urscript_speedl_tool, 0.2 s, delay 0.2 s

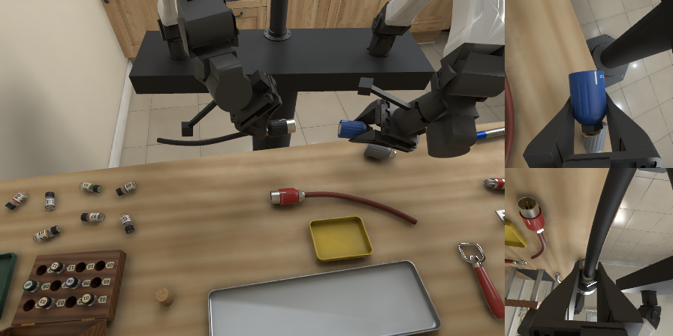R 11 443 410, 64 77 9, -15 1 99, 23. L 225 463 429, -38 87 31, 15 -28 95, 39. Camera 1344, -1 82 58, 100 1 0

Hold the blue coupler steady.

speedl(in_tool([-0.126, 0.000, 0.125, -0.18, -0.07, 0.08]), a=5) # right
rq_move(211) # right
speedl(in_tool([-0.019, 0.038, -0.050, -0.01, 0.05, -0.56]), a=5) # left
rq_move(158) # left
